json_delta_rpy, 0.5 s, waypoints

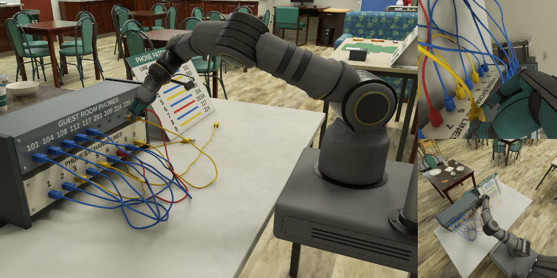R 608 -9 979, 54 5 -84, -8 100 1, 5, tips 14 26 104, 14 50 105, 5 38 52. Base. Camera 48 768 1312, 37 -84 -39, -91 -40 0

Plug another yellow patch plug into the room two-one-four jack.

{"arm": {"position": {"x": 7.3, "y": -1.3, "z": -2.2}, "rotation": {"roll": 0.2, "pitch": -0.3, "yaw": 0.6}, "grip": 0.00, "thumb": {"thumb_x": 1.2, "thumb_y": 8.0, "thumb_z": -2.1}, "index": {"index_x": 1.0, "index_y": -7.9, "index_z": -2.5}, "middle": {"middle_x": 0.0, "middle_y": 0.0, "middle_z": -0.1}}}
